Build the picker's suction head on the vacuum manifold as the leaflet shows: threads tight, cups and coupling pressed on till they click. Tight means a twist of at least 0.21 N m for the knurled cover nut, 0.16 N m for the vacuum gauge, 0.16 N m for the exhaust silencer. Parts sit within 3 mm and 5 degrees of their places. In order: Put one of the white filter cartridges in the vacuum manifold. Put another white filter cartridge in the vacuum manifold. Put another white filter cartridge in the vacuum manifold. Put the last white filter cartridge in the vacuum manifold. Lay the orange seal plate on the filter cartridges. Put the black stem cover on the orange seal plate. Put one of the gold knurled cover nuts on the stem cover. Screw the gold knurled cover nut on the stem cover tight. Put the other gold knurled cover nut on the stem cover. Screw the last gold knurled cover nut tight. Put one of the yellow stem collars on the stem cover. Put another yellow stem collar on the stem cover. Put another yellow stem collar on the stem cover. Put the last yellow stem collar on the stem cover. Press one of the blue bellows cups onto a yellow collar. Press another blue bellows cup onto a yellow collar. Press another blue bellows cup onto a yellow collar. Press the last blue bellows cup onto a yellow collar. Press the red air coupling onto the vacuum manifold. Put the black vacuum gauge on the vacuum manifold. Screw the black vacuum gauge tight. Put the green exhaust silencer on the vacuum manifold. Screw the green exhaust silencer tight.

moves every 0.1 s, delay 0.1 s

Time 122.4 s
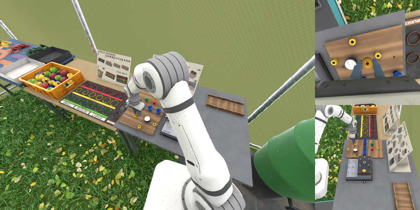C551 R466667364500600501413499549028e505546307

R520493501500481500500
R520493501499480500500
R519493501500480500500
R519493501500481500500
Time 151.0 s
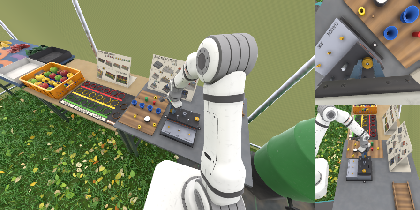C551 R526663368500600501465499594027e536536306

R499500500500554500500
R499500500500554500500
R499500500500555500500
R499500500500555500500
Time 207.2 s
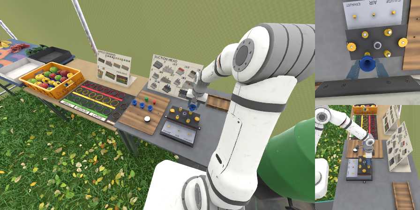C551 R557649364500600501409500541040e550528295

R501503500
R500504500
R500504499
R500505499
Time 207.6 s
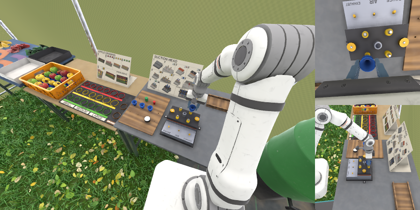C551 R557651364500600501409500541040e550529296

R500505500
R500505501
R500504500
R500504500
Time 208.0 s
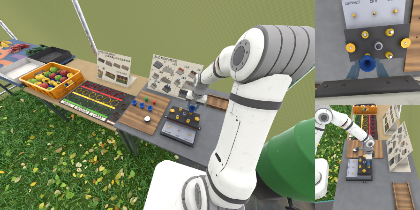C551 R557653364500600501409500541040e550530297

R500505500
R500505500
R500505500
hold
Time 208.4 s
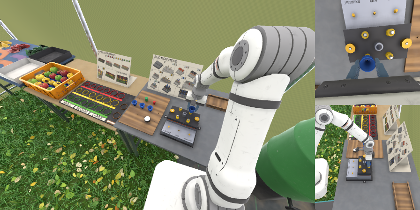C551 R557654364500600501409499541040e551530298

R500503500
R500501500
R500499500
hold
hold
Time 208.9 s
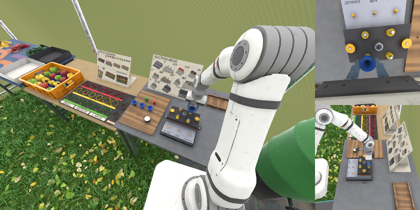C551 R557654364500600501409499541040e550530298

R500499500500500500514
R500499500500500500510
hold
hold
hold
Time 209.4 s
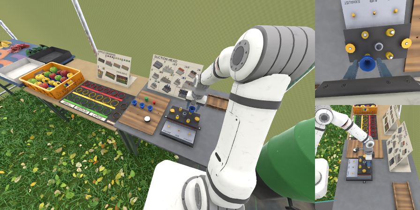C551 R557654364500600501409499541050e551530298

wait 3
R500495500
R500490500
R497484501
R492482503
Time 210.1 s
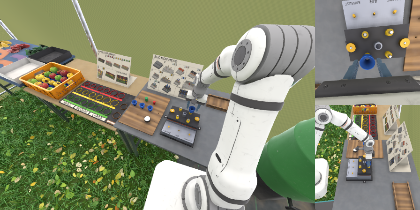C551 R557651364500600501409499541050e550529297

R480485506
R467493509499500500505
R456500513
R451504515500500500500
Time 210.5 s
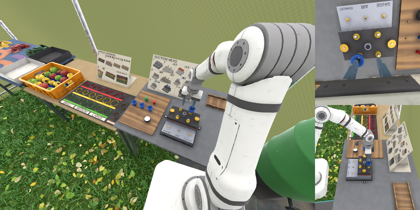C551 R547646367500600500409500541050e547528295

R449507515
R449509514
R449512515
R450513515
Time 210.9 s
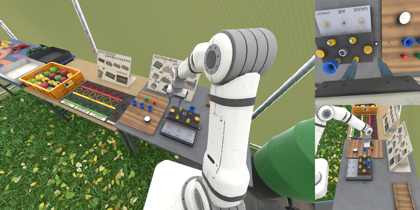C551 R526649373500600500409500541055e538532301

R450515515
R450516515
R451518514
R454519513
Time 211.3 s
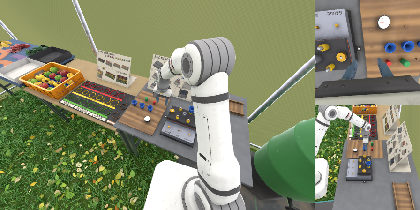C551 R505656380500600500409500541055e528539309

R460520512
R467521510
R475520507
R483517505
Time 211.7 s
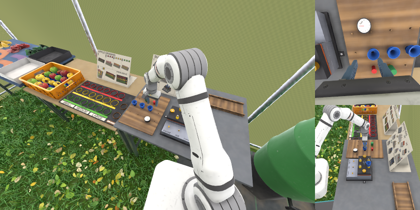C551 R490664384500600500409500541055e518548316

R491513503
R496509501
R499505500
hold
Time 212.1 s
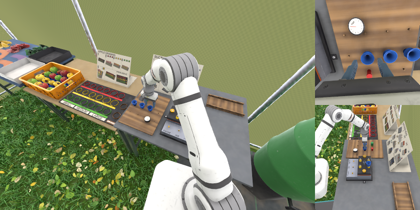C551 R486669385500600500409500541055e515553319

hold
hold
R500504499
R500508499
R500514499
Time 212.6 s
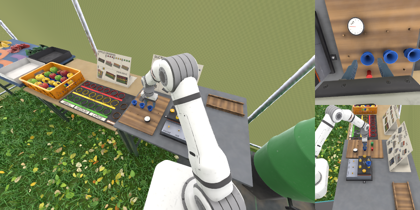C551 R486670385500600500409499541055e515553319

R500517500
R500515500
R500509500
R500504499
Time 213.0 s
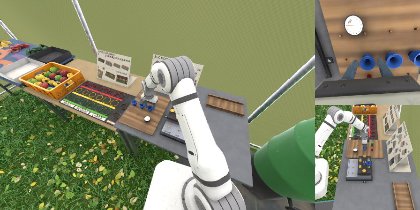C551 R486676385500600500409499541055e514556321

hold
hold
R500500500500500499460
R500500500500500499460
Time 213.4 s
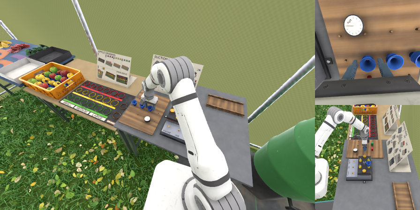C551 R486677385500600500409499541055e513557322

R500500500500500500460
R500499500500500500460
R500499500500500500490
R500500500500500500490
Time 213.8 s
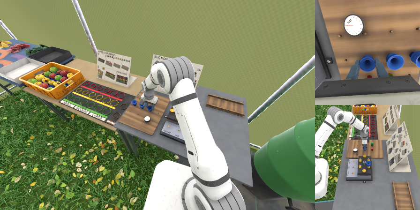C551 R486677385500600500409500541040e513557322

R500500500500500500490
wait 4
R500495500
R501489500
R507480498
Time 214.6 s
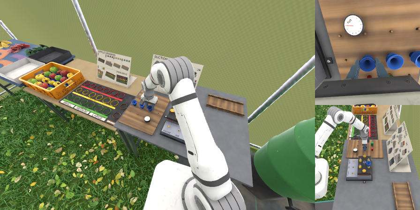C551 R486677385500600500409500541040e513556321

R514474496
R526469494
R536468491
R543469489
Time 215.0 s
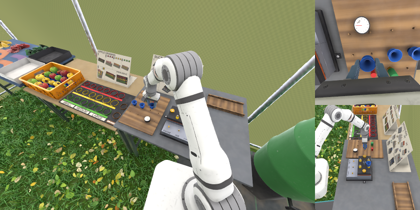C551 R492667384500600501409500541040e518549317

R546472488
R548474488
R548476488
R549479488
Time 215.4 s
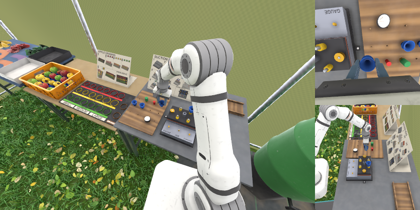C551 R510655379500600501409500541040e529539309

R548482488
R545486489
R540491490
R532498492
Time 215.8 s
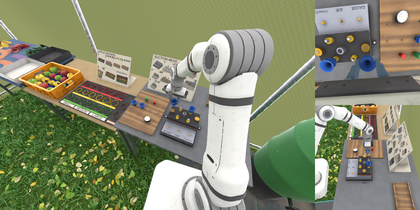C551 R530647374500600501409500541040e539532301

R524503493
R514506496500500500500
R506506498
R501504499
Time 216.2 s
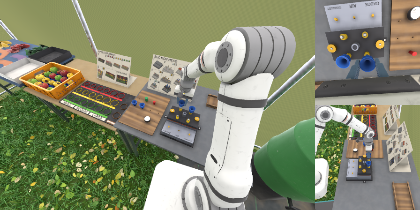C551 R541648371500600501409500541040e543531299

R500502500
hold
hold
hold
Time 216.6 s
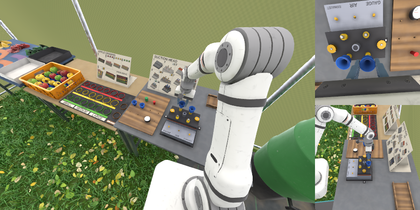C551 R541649371500600501409500541040e543531300

R500501500
R499502501
R499503500
R500504500
R500505499
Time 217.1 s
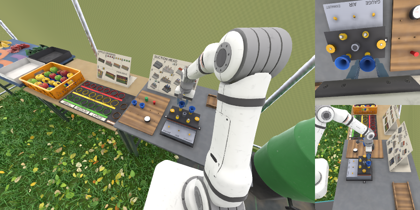C551 R541650371500600501409500541040e543531300

R500505500
R500505500
R500505500
R500504500
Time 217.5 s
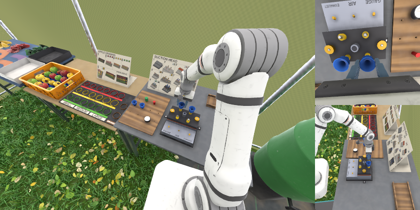C551 R541652371500600500409500541040e543532302

R500504500
R500505500
R500505500
hold
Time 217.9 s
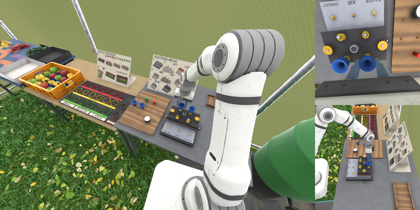C551 R541654371500600500409500541040e543533303

hold
R500502500
R500499500
R500498500
hold
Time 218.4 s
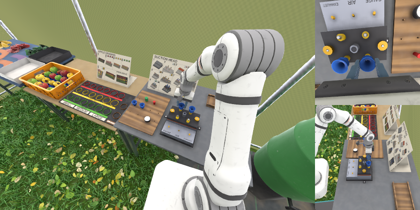C551 R541654371501600500409500541040e543533302

hold
R500500500500500500500
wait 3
R500500500500500500514
R500500500500500500510
hold
hold
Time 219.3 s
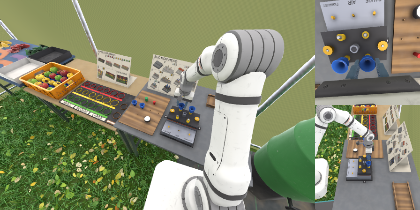C551 R541654371501600500409500541046e543533303

hold
hold
R500494500
R500489500500500501500
R497483501
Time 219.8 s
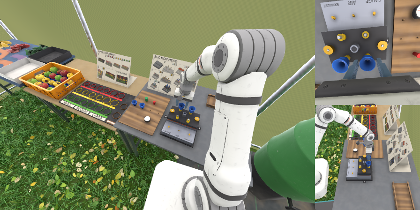C551 R541652371501600500409500541050e543532302

R492481503
R480485506
R468493509500500500505
R457500513
